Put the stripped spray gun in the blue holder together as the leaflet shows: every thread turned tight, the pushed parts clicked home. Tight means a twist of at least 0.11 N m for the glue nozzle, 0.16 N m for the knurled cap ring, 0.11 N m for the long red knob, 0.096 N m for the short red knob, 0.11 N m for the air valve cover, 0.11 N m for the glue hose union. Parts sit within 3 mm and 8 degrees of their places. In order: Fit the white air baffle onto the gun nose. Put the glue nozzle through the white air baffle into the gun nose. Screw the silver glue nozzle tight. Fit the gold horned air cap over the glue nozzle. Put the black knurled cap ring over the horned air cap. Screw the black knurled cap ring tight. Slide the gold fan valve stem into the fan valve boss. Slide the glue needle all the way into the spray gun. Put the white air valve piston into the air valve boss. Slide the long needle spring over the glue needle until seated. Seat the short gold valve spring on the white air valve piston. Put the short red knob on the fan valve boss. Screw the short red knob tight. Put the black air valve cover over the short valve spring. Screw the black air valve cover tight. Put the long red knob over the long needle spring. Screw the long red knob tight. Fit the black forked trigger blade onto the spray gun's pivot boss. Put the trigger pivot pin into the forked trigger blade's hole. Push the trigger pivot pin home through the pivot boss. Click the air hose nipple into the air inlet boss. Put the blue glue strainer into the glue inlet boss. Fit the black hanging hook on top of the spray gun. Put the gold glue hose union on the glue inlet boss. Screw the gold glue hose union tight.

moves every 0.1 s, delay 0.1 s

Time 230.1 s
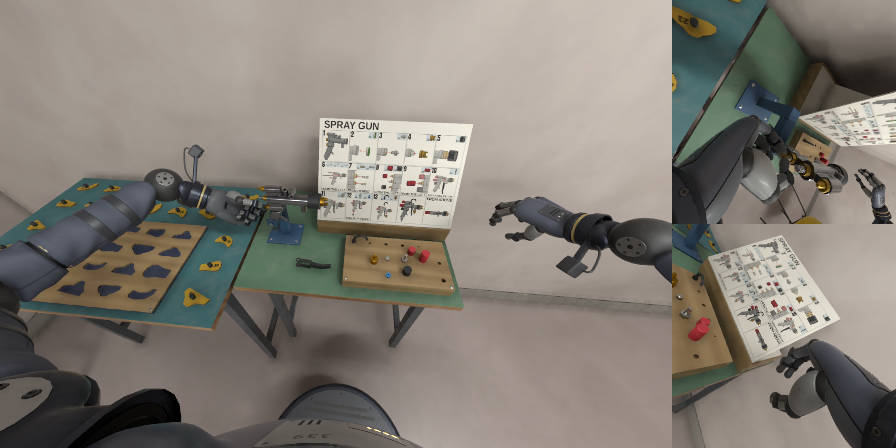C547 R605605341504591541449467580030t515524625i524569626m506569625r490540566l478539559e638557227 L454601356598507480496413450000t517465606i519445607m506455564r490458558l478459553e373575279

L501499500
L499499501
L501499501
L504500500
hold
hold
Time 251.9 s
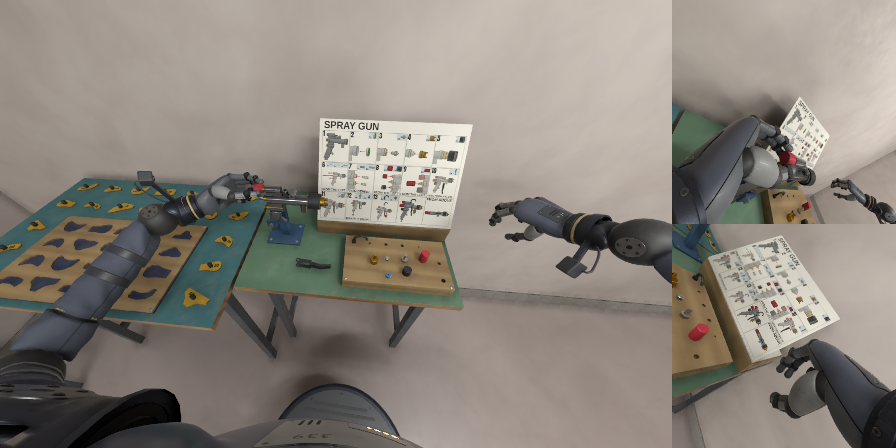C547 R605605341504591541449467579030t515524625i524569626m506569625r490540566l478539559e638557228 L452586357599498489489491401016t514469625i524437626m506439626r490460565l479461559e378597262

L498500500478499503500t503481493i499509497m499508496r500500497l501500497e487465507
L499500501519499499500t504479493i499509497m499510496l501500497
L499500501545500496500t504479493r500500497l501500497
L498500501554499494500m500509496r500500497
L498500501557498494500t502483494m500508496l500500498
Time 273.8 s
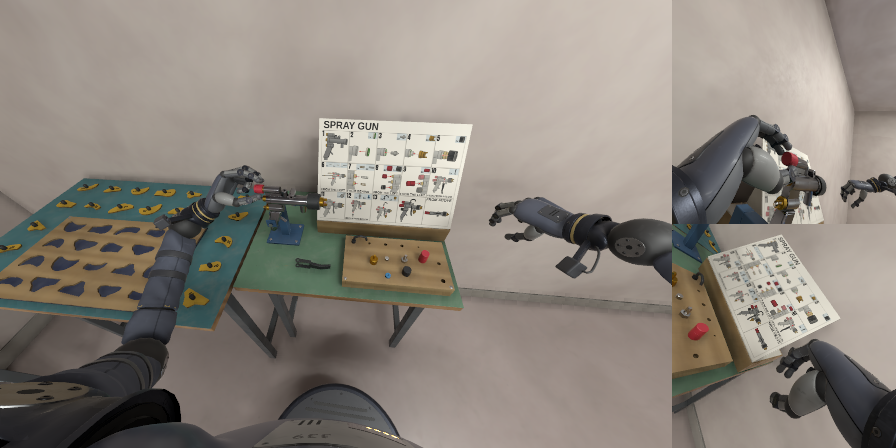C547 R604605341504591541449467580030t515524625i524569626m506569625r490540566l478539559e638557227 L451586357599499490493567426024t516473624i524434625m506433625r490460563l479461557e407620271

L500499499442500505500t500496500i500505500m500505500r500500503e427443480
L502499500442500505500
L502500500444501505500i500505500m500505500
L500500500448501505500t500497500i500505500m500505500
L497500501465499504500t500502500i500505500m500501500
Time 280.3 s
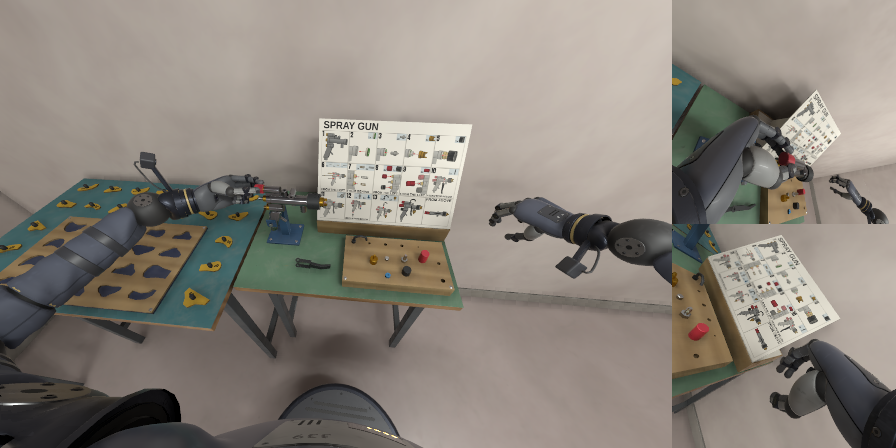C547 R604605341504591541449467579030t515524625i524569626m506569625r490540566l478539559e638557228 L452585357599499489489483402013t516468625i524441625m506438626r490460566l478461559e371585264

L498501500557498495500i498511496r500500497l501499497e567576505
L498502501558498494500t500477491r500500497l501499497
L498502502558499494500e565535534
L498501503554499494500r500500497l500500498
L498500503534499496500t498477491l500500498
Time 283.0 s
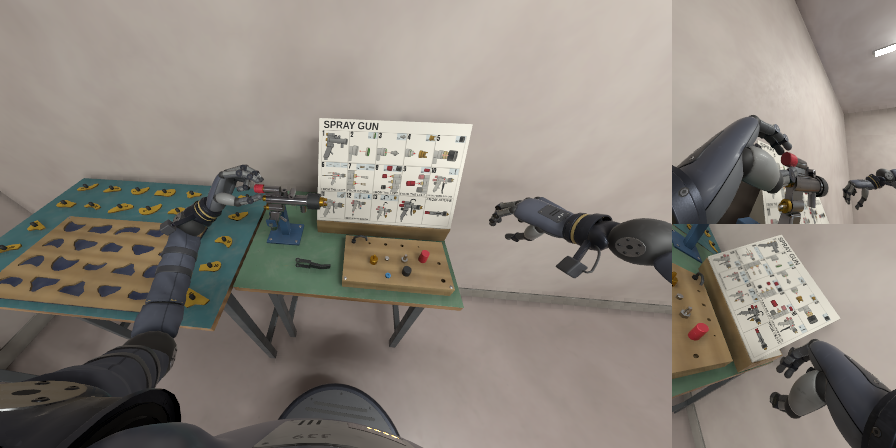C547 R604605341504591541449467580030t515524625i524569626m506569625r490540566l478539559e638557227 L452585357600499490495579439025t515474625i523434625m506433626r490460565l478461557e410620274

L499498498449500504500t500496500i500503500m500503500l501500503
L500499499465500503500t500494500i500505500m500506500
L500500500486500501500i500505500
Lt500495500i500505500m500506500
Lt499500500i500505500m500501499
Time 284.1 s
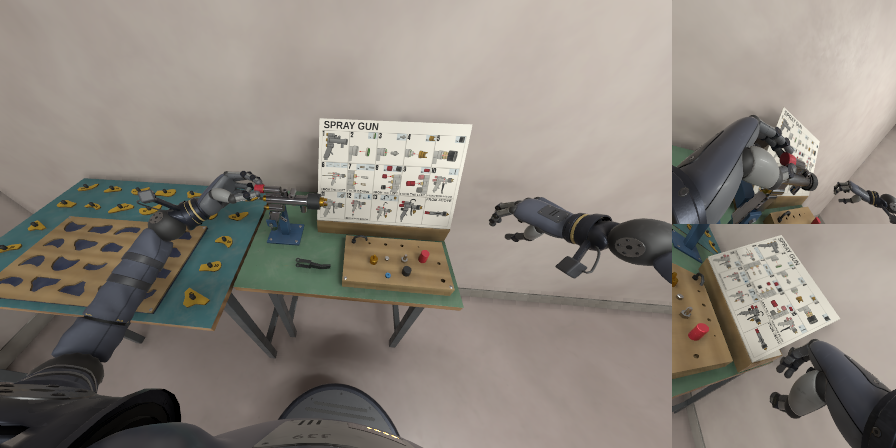C547 R604605341504591541449467579030t515524625i524569626m506569625r490540566l478539559e638557228 L451585357599498490491530405012t516468624i524442625m506440625r491459564l479461558e389610263

L500500500514499499500t502474490m500513494r499500497
L500500501530499497500l500500498e536526513
L500500501539500496500i497511496r500499497l500500498
L500500501541500496500t500472489i497512495m500514494l500500498
L500499500536499497500t498470486i497515494m500514493r500499497l500499498
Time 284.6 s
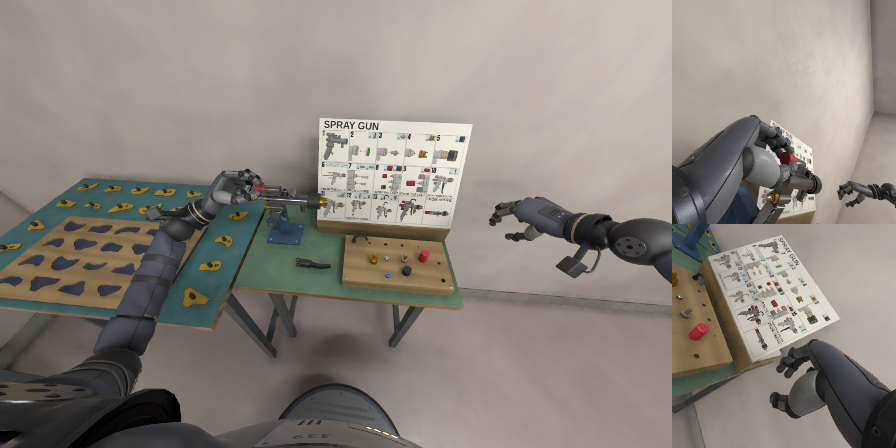C547 R604605341504591541449467579030t515524625i524569626m506569625r490540566l478539559e638557228 L451585357600498490493563423010t519467624i524442625m505441625r490459560l479461555e401618267

L500499500528499498500t496467485i497516493m500514493l500499498
L500499499516500498500t494468485r500499498
L499499499506501499500t492469485i496517493l500499499
Lr500499499l500499499
hold
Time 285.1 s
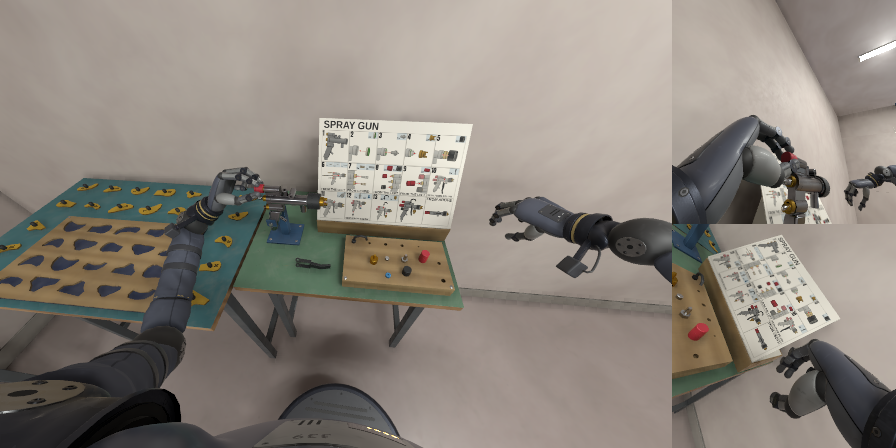C547 R604605341504591541449467580030t515524625i524569626m506569625r490540566l478539559e638557227 L451585357600498491498589455008t523465624i525442625m505443625r490458557l478459552e413620277

Lt492473488i496514494m500511494
Lt496488496i498506498m500505498
Lt500501500i500499500m500499500
L500499499t500502500i500498500m500498500
Lt500503500i500497500m500497500
Lt500503500i500496500m500496500
L500500500t496507500i500493500m500492500r500501504l500501503
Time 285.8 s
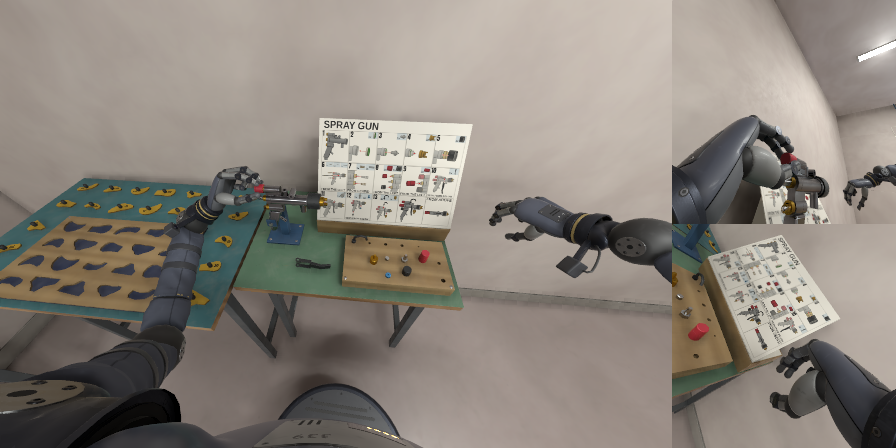C547 R604605341504591541449467579030t515524625i524569626m506569625r490540566l478539559e638557228 L451585357599498490497589455014t524468624i525439625m505440625r490458556l478459551e413620277

Lt494505500i499494500m501493500
Lt493503500r500503504l501502504
Lr500501505l501501504
Lt497500500l501501504
Lr500499503l500500504
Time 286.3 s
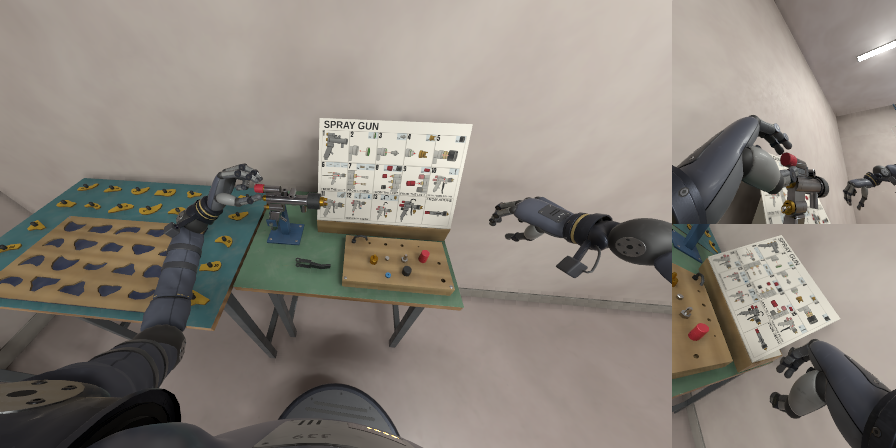C547 R604605341504591541449467579030t515524625i524569626m506569625r490540566l478539559e638557228 L451585357599498490497590456027t516474624i524432625m506432625r490460563l479461557e413620277

Lt499500500r500500502l500500502
Lr500500502
hold
hold
L488499501500499503500t500503500i500497500m500497500e488494500
L478496500500499507500
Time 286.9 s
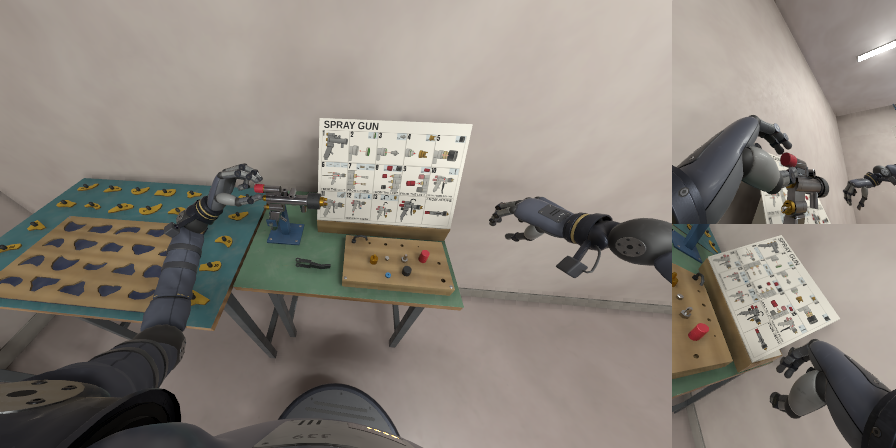C547 R604605341504591541449467579030t515524625i524569626m506569625r490540566l478539559e638557228 L451585357600499490497589455027t515474624i524432625m506432625r490460566l478461559e413620277

L488487494501499514500m500498500
L508479487502498521500
L528478481503498523500
L541481479503499521500
L547486481503500518500e484489499
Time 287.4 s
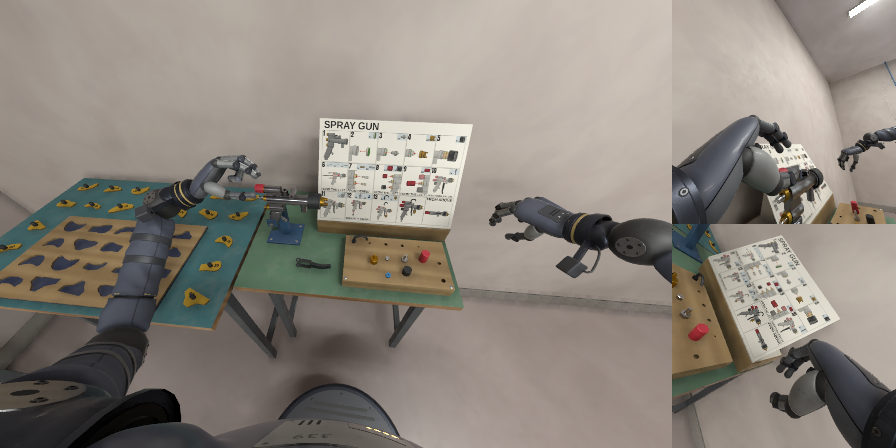C547 R604605341504591541449467579030t515524625i524569626m506569625r490540566l478539559e638557228 L456577350594535494466584459033t515477624i524429625m506429625r490460566l478461559e398613274

L549492483504501515500e488488504
L550497484504501514500e494489508
L550500485503501514500
L550504486503501513500
L550507487503501513500
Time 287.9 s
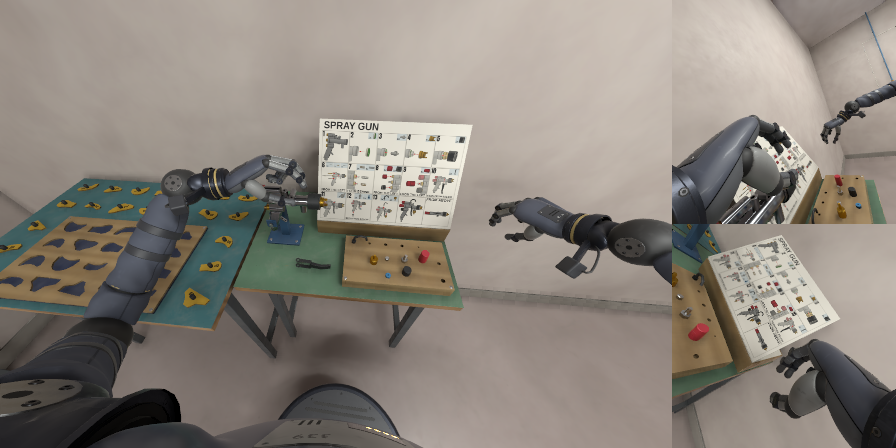C547 R605605341505591541449467580030t515524625i524569626m506569625r490540566l478539559e638557228 L480577342581558495444575464033t515477624i524429625m506429625r490460566l478461559e394608278

L550510488503502513500
L550512489504502513500
L550515490504502513500
L549518491503502512500
L548521491503503513500
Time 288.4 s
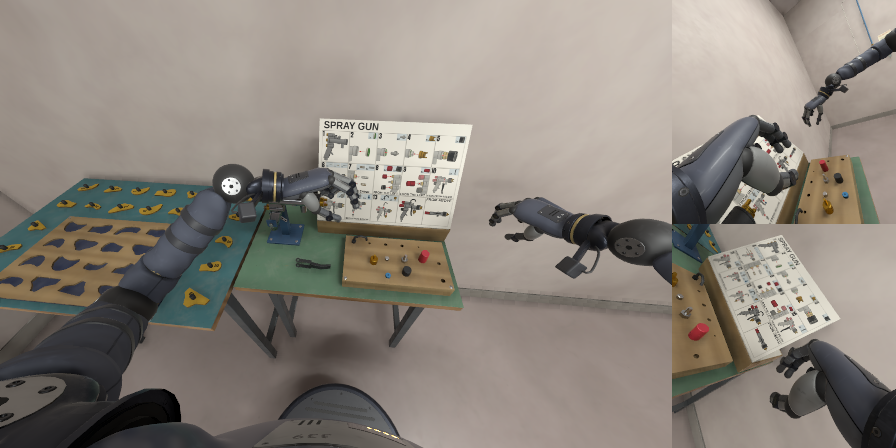C547 R605605341505591541449467580030t515524625i524569626m506569625r490540566l478539559e638557228 L507584336565576496426561471033t515477624i524429625m506429625r490460566l478461559e401603291

L547523492503503514500
L546526493503503514500
L544528494503504514500
L543530494503504515500
L540532495503504516500
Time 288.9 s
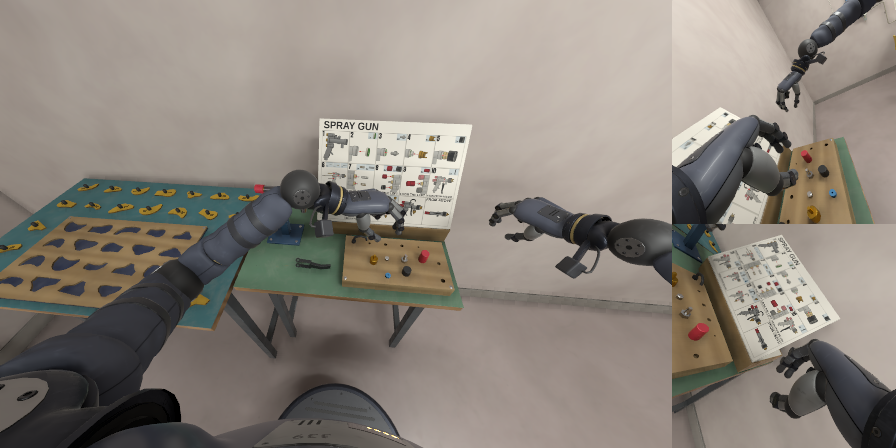C547 R604605341505591541449467580030t515524625i524569626m506569625r490540566l478539559e638557228 L531599332543590497411541480033t515477624i524429625m506429625r490460566l478461559e420602304

L535533496502504516500
L530533497502504516500
L524531498502504516500
L517528498502505515500
L510523499502504513500
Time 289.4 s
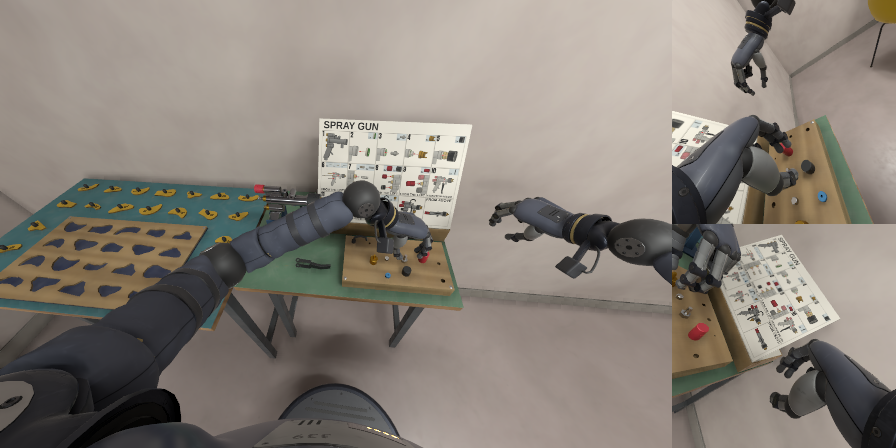C547 R604605341505591541449467580030t515524625i524569626m506569625r490540566l478539559e638557228 L546617330513599498401512489033t515477624i524429625m506429625r490460566l478461559e442598311

L506519499502503510500
L502513499501502506500
L500509500
L500504500
hold
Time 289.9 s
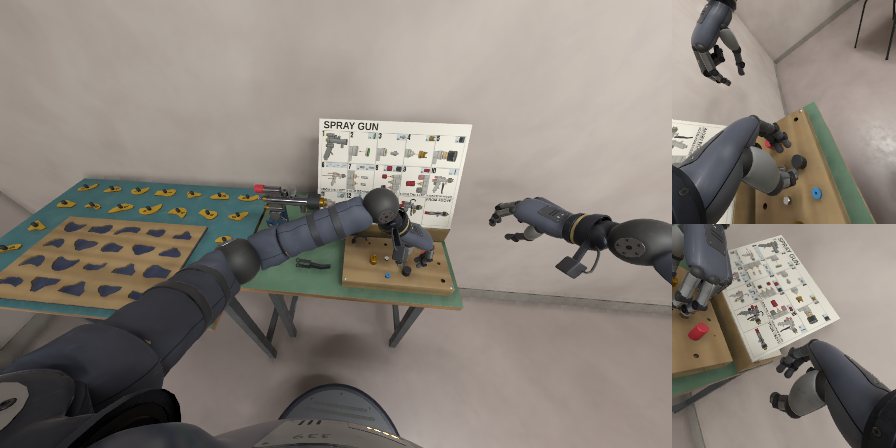C547 R604605341504591541449467579030t515524625i524569626m506569625r490540566l478539559e638557228 L548626330500600500400500493033t515477624i524429625m506429625r490460566l478461559e449596312

L500500499
hold
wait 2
L500506500
L500513500
L500516500
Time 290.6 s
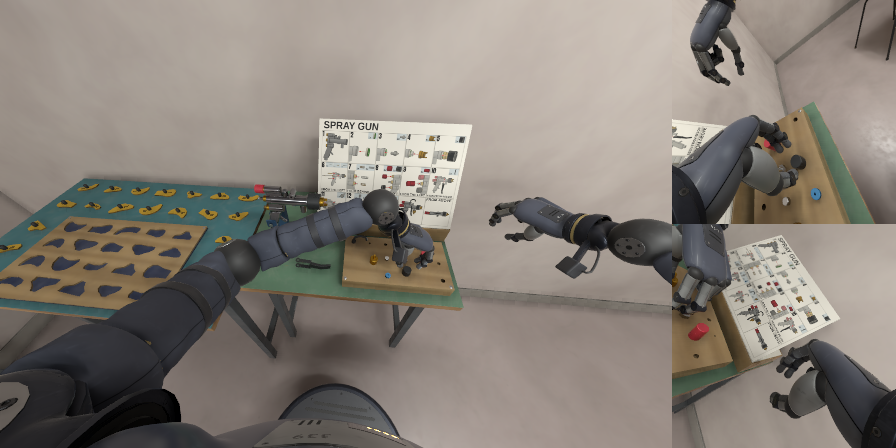C547 R604605341504591541449467579030t515524625i524569626m506569625r490540566l478539559e638557228 L548628330500600500400500493033t515477624i524429625m506429625r490460566l478461559e449597311

L500515501t500495500i500504500m500504500
L500512500i500505500m500505500
L500507500t500495500i500505500m500505500
L500503500t500496500i500505500m500505500
Lt500496500i500505500m500505500
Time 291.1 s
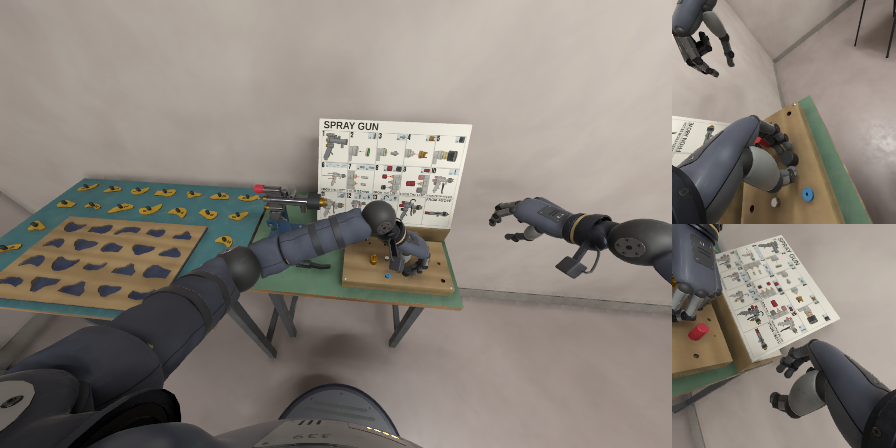C547 R604605341504591541449467579030t515524625i524569626m506569625r490540566l478539559e638557228 L548634330500600500400500493023t515472624i524434625m506434625r490460566l478461559e449599310

Lt500496500i500505500m500505500
Lt500501500i499501500m500505500
Lt500499500i499502500m500501500
Lt500492498i499504499m500502499r500500499
Lt501484496i499507498m500504498r500500497l501500497
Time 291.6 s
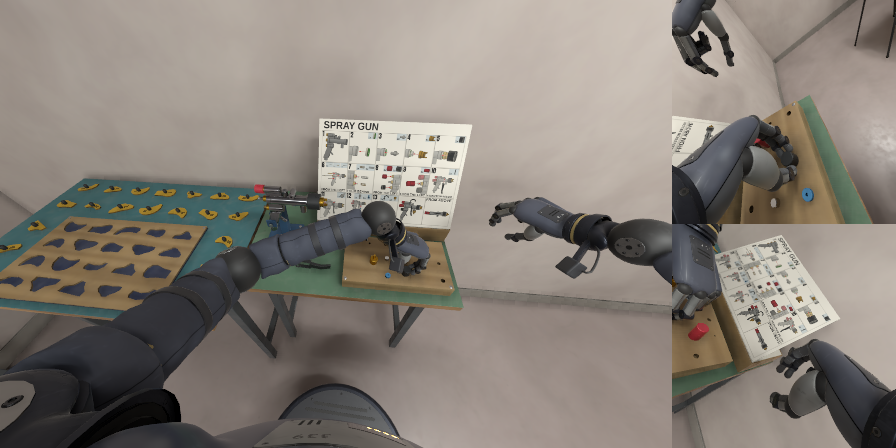C547 R604605341504591541449467579030t515524625i524569626m506569625r490540566l478539559e638557228 L548634330500600500400500493018t515472625i524438626m506439626r490460566l478461559e449599309

Lt501486496
Lt501487496i499508497m500506497r500500497
Lm500507497r500500497l501500498
L499499500t502486496l501500498
L498492499497499499500r500500497l500500498
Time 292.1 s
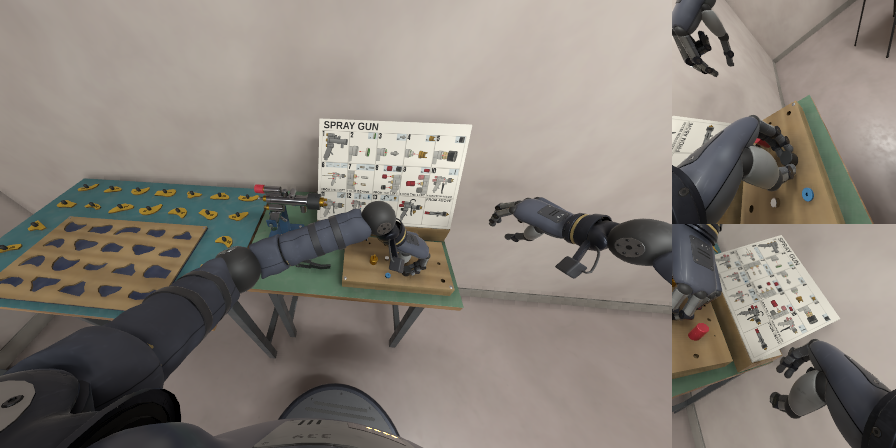C547 R604605341504591541449467579030t515524625i524569626m506569625r490540566l478539559e638557228 L548634330500600500400500493015t515469624i524439625m506439625r490460562l479461556e449599309

L494485498494497497500t502485496r500500497l500500498
L482485495490495496500l500500498
L469489491486493495500t502484495m499507497r500499498l500499498
L459493487485492494500i498508498
L453497485485492493500t502482494i498509497m499508496r499499498l500499499
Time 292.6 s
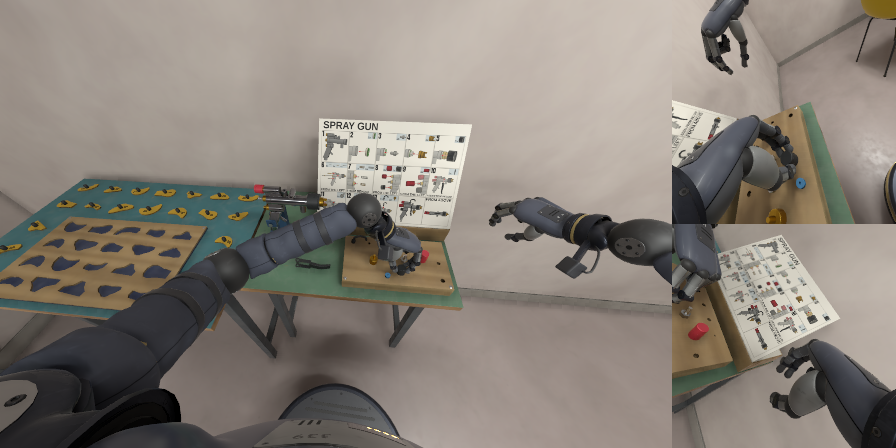C547 R604605341504591541449467579030t515524625i524569626m506569625r490540566l478539559e637557228 L541628327506599486401504485015t515469624i524439625m506439625r491460558l479461553e440601308

L450499486485492494500r499499499l500499499
L448501487486492494500m500508497
L448502489486492494500r500499499l500499499
L447502491486492494500
L447501493487491494500
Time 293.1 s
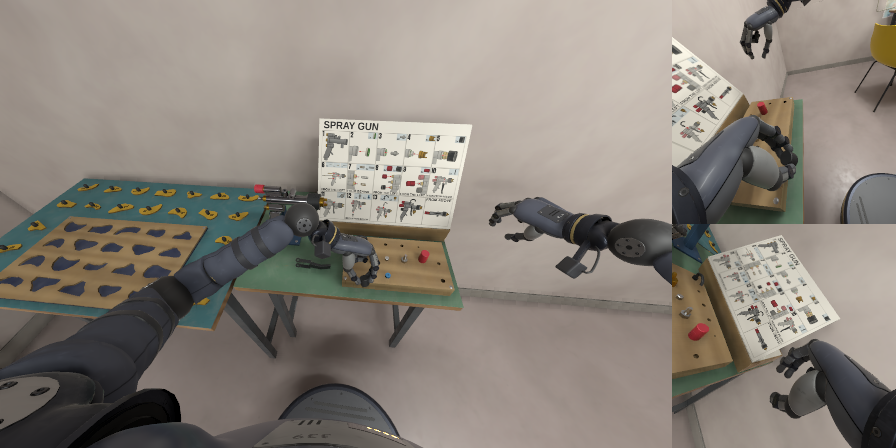C547 R604605341504591541449467579030t515524625i524569626m506569625r490540566l478539559e638557228 L511627319524589461406510466014t515468624i524439625m506440625r490458556l478459551e407607292

L447500495487491494500
L447500498486490494500
L447499500485489494500
L447498503485488494500
L447497506485488494500
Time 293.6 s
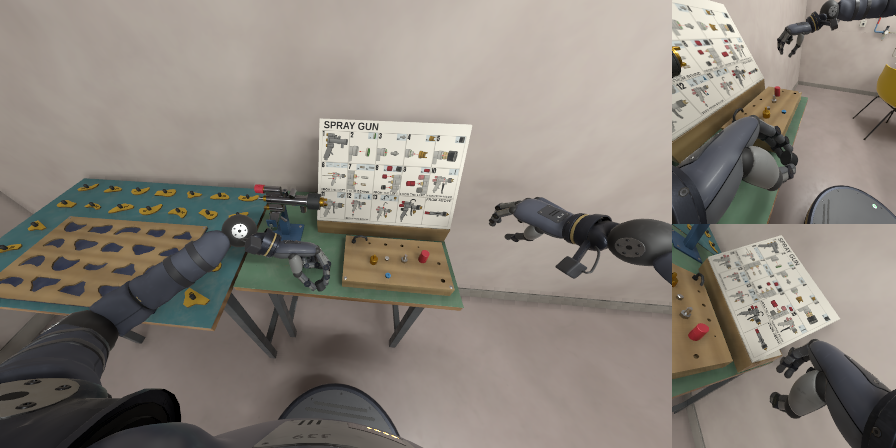C547 R604605341504591541449467579030t515524625i524569626m506569625r490540566l478539559e638557228 L486626317541575447415510448014t515468624i524439625m506440625r490458556l478458551e388602276

L448495510484487493500
L449492514483485493500e478480480
L452490518482484494500e482480485
L456488522482483495500e487483490
L462487524482483495500e491486494
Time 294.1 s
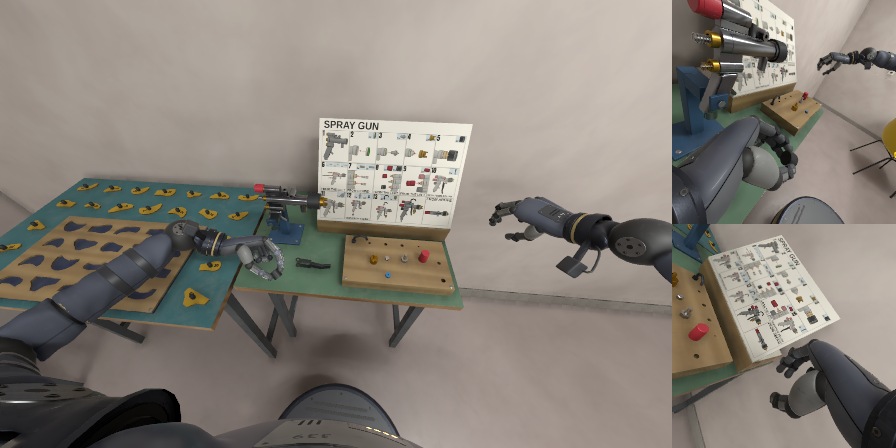C547 R604605341504591541449467579030t515524625i524569626m506569625r490540566l478539559e638557228 L458621323564551443434499425014t515468624i524439625m506440625r490458556l478458551e374592263

L468486526481483495500e493487498
L474485527481483496500
L479484528481483498500
L484484528480483498500
L488484527480484498500
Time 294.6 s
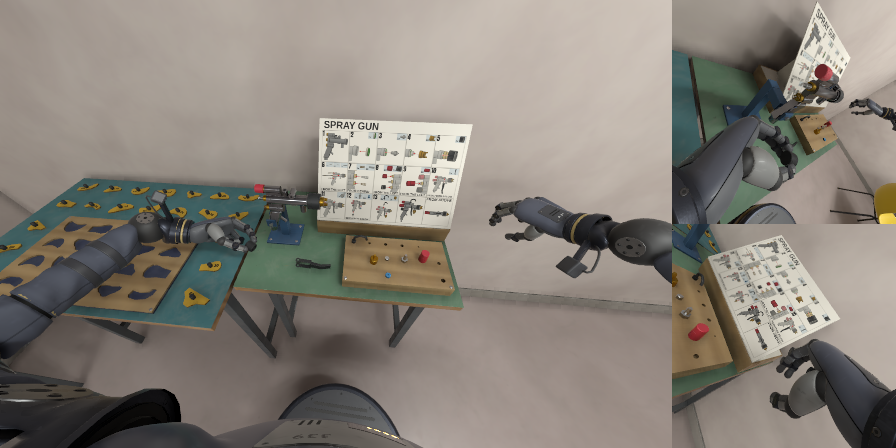C547 R605605341504591541449467579030t515524625i524569626m506569625r490540566l478539559e638557228 L442613338585527454460474412014t515468624i524439625m506440625r490458556l478458551e371584263

L493485525480485499500
L497486523479485500500
L501488521478486499500
L504489518478487499500
L507491514477488499500
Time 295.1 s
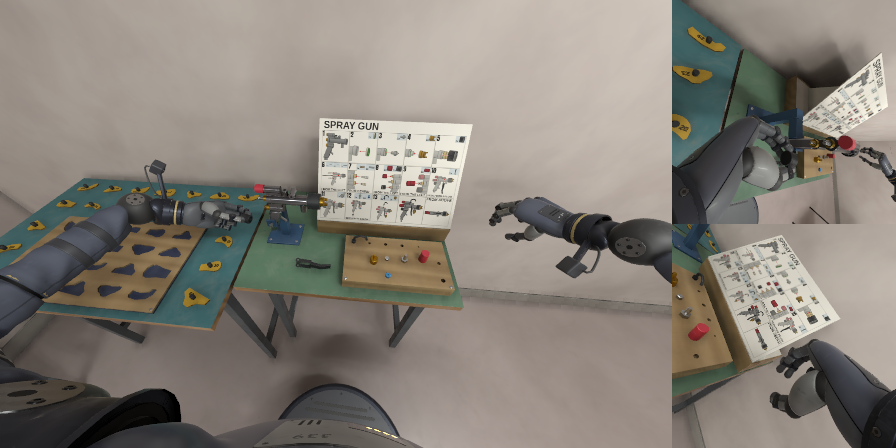C547 R604605341504591541449467580030t515524625i524569626m506569625r490540566l478539559e638557228 L440603353596508475485437424014t515468624i524439625m506440625r490458556l478458551e370579269

L510493510477489499500
L512496505479491498500
L513498501483493498500
L511499500491497499500
L509499499497499500500
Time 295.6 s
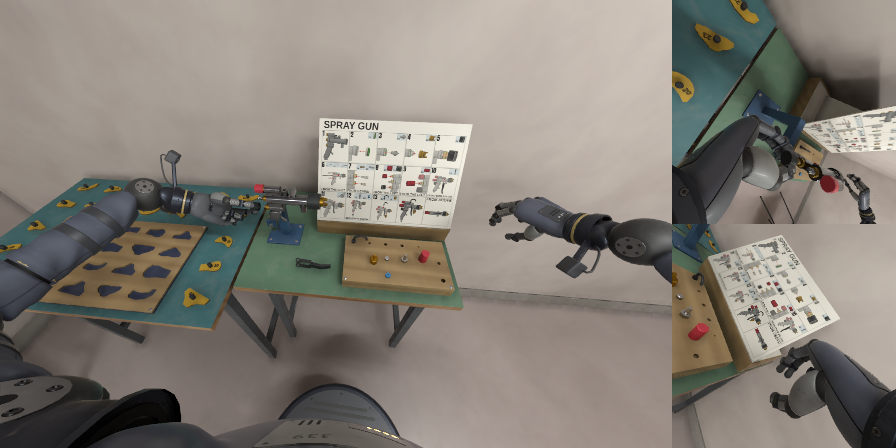C547 R604605341504591541449467580030t515524625i524569626m506569625r490540566l478539559e638557228 L445601358599500489494415448014t515468624i524439625m506439625r490458556l478458551e371577272

L505500499
Lt503483494r500499500
L500500500
hold
hold
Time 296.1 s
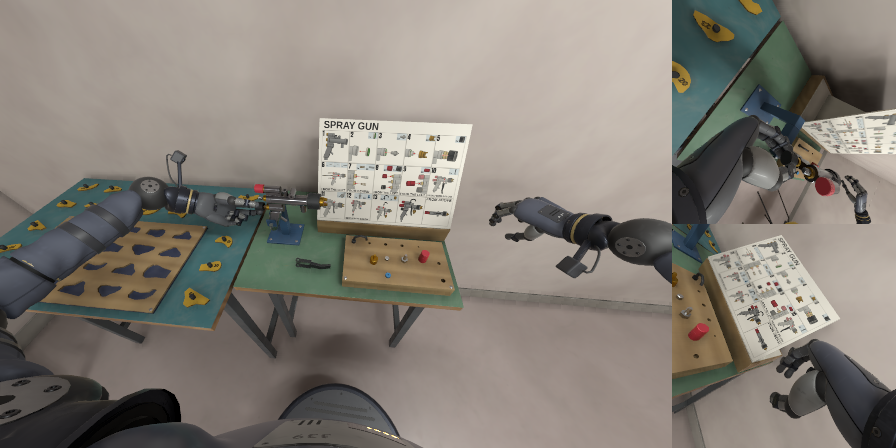C547 R604605341504591541449467579030t515524625i524569626m506569625r490540566l478539559e638557228 L448600357600500490495413451014t515468624i524438625m506440625r490457556l478458551e371577273

L501500500
L501500501
L503500500
L504500500
L504500500
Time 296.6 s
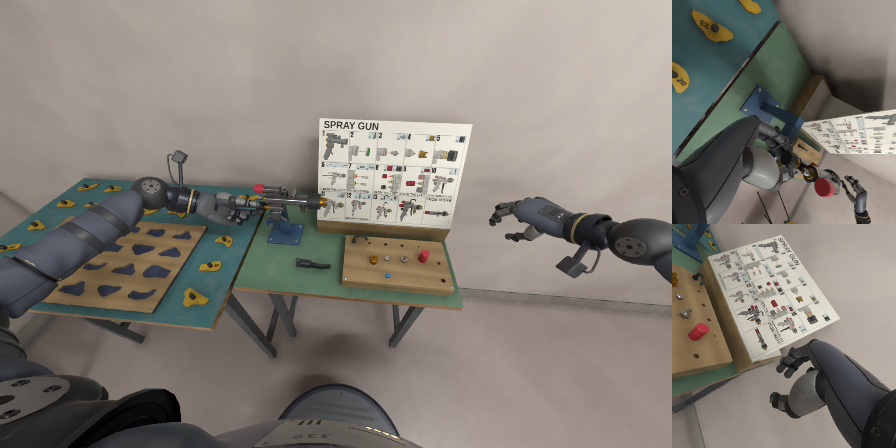C547 R604605341504591541449467579030t515524625i524569626m506569625r490540566l478539559e638557228 L448600358600500490495413451014t516468624i524438625m506440625r490457556l478458551e372578273

L503500500
L503500499
L503499499501500500500
L503500499509500500500
L503500499519500499500
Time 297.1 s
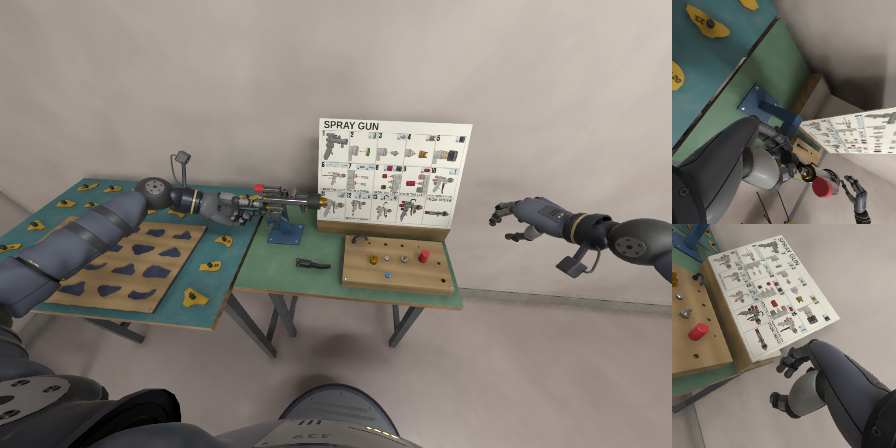C547 R604605341504591541449467579030t515524625i524569626m506569625r490540566l478539559e638557228 L450600357600500490495413450014t516468624i524438625m506440625r490457556l478458551e372578273

L503500499527500497500
L503500499529500497500
L502500500520500498500e500509490
L500500501510500499500t500483495
hold
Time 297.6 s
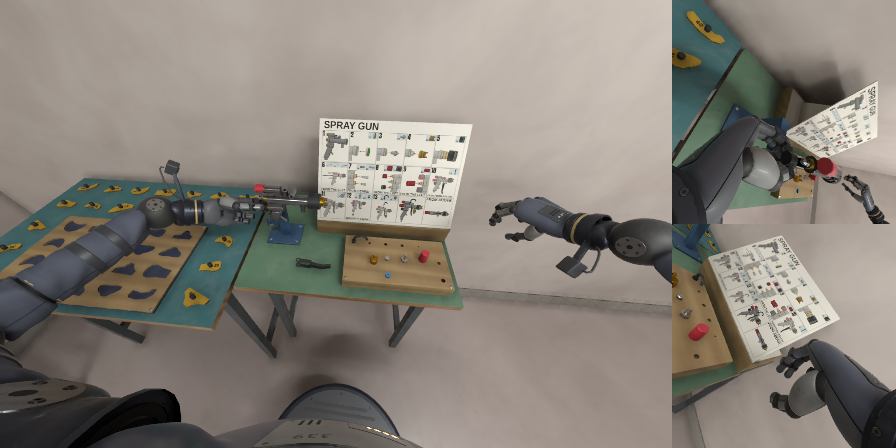C547 R604605341504591541449467579030t515524625i524569626m506569625r490540566l478539559e638557228 L451600357599500490492441420014t517469624i524439625m506440625r490457556l478458551e371582267

hold
L502500500t501481494m500508496
L503500499503499499500t501480493i499510497
L504500499521500498500t501479493
L504499499540500496500m499509496
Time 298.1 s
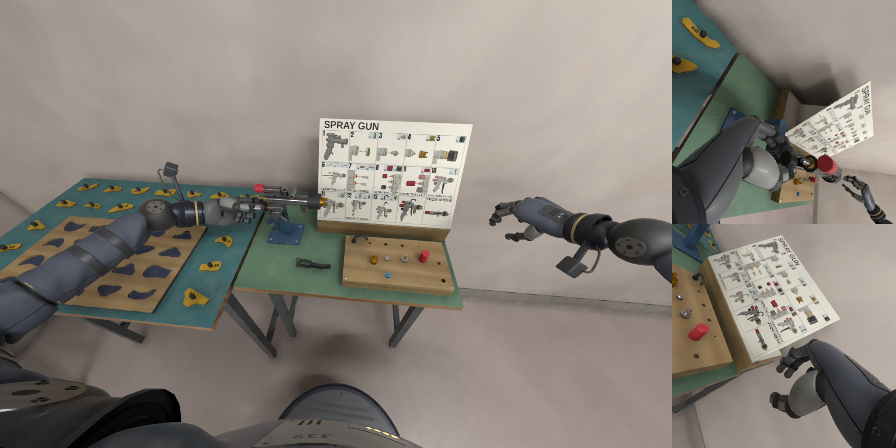C547 R605605341504591541449467579030t515524625i524569626m506569625r490540566l478539559e638557228 L451600357600500491492445417014t516469624i524439625m506440625r490457556l478458551e371583266

L503499499550500495500
L502500499554500495500t501483495i498507498m500508497
L502500499556499495500t501493498i499503499m501503499e567563503
L503500499553499495500t500501500i500500499m501500500
L503500499518500498500t500502500i500499500m500498500
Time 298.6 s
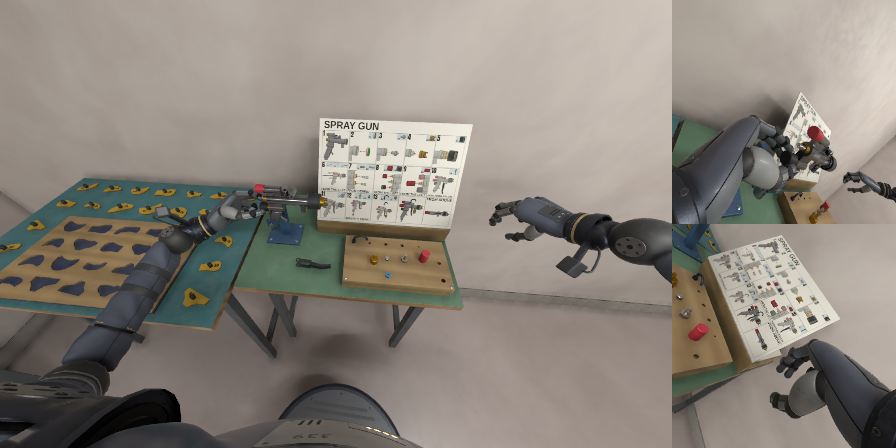C547 R605605341504591541449467579030t515524625i524569626m506569625r490540566l478539559e638557228 L451601357600500491491531405015t515469624i525439625m506440625r490457556l478458551e394615261

L502500499473501501500t500503500i500497500m500497500
L501499498450501504500t500503500i500496500m500496500e439455486
L501499498445500505500t500499500i499499500m500501500r500502507l501502506
L501500499445500505500t500494500i499505500m500500501r500503510l501502509
L500500501447500505500t500494500i499504500m499500500
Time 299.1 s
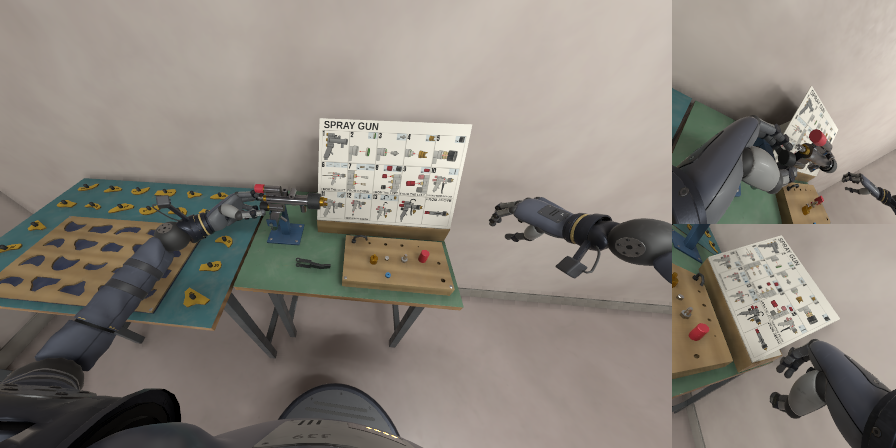C547 R605605341504591541449467579030t515524625i524569626m506569625r490540566l478539559e638557228 L452600357599500490490493401022t515473624i525435625m506435625r490458558l478459552e381603261

L499500500448500505500t500495500i499499500m500500499
L498500500448499505500t501496499i499502499m500503499
L498500500464499504500t502489496i499507498m500507498r500499498l500500498
L499500501504500500500t503482494i498512497m500510497r500500497
L500500501537500497500t504481493r500500497l501500497
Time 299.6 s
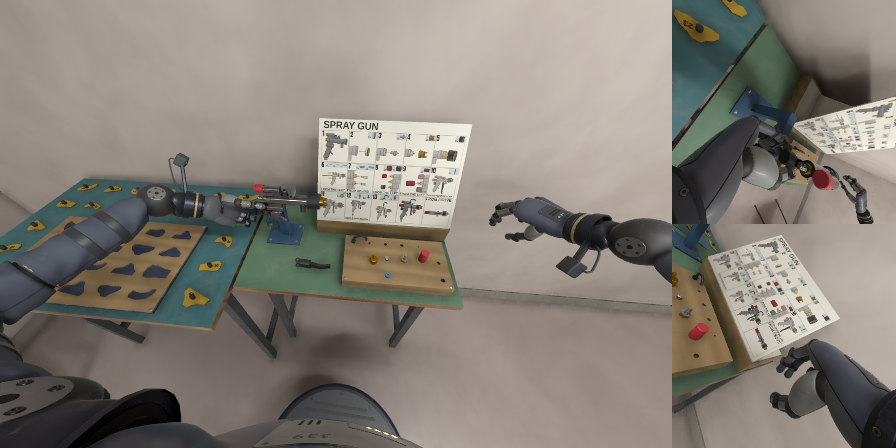C547 R604605341504591541449467579030t515524625i524569626m506569625r490540566l478539559e638557228 L452600357600499491494417444016t514469624i524437625m506438625r490460566l479461559e371577272

L499499500550500496500t504483495m500505498r500500497l501500497
L500499500551500495500t503481493i499511496m499506497r500500497
L499499501552499495500t502483494r500500497l500500498
L499499500554499495500t502488496i499509497m500504498l500500498e553573487
L498500500555499495500t502494499i499503500m501502500r500499500l500500499
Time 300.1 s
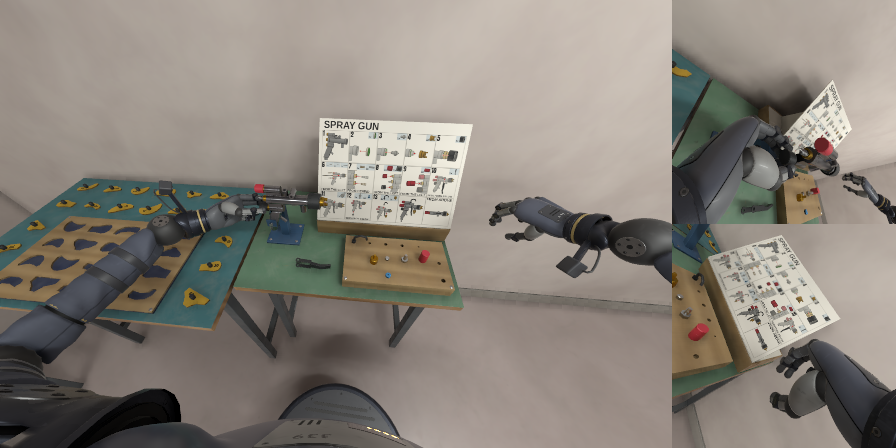C547 R604605341504591541449467579030t515524625i524569626m506569625r490540566l478539559e638557227 L452601357600500490490497401014t514468624i524438625m505440624r490460560l479460555e385608260

L498500500555500495500t501500500i499499500m501500500r500500502l500500501
L499500500523500497500t501501500i499498500m500498500
L500499499477500501500t500503500i500497500m500497500r500500501e472483491
L499498498451501504500t500503500i500496500m500495500
L500498498446501505500t501501500i500499500m500498500r500500503l500501504
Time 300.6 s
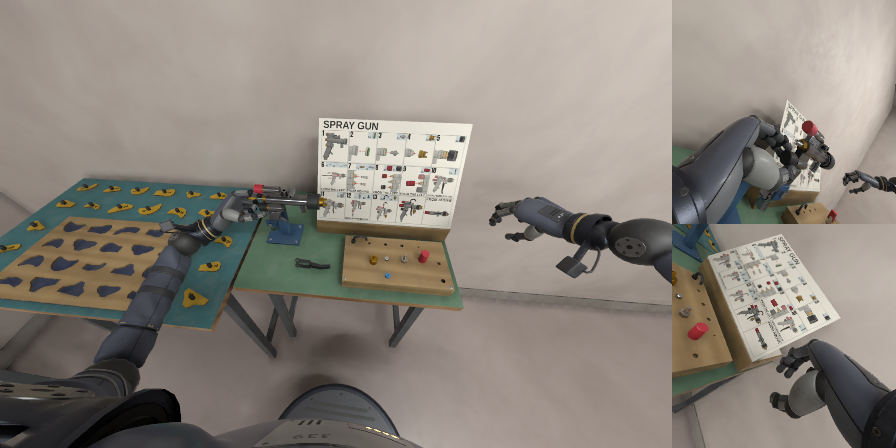C547 R604605341504591541449467580030t515524625i524569626m506569625r490540566l478539559e637557227 L451601357600500491491535407020t514471624i523435626m506437625r491460562l479460555e395616260

L502500500446500505500t501499500i500507499m500505500r500500504e443423512
L502501501448500505500t500499500i500507499m500500501
L499501500449500505500i500506500m500499500
L498500499450500505500t500496499i500501499m500501499
L498500499457499505500t501490498i499504499m500506498r499499498l500499498
